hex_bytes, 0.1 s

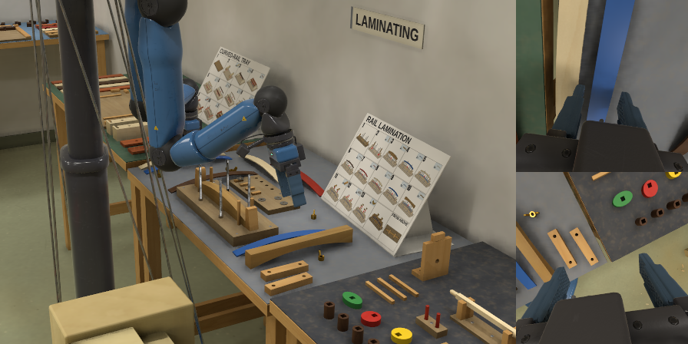R 86 683 1617, 24 96 -12, 22 -17 -96, 94. L -231 885 2473, 1 100 0, 47 0 -88, 46. Base. Camera 935, 0 36 93, 100 -1 0

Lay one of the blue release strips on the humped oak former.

800800800800800800000804800840800800800837800800800
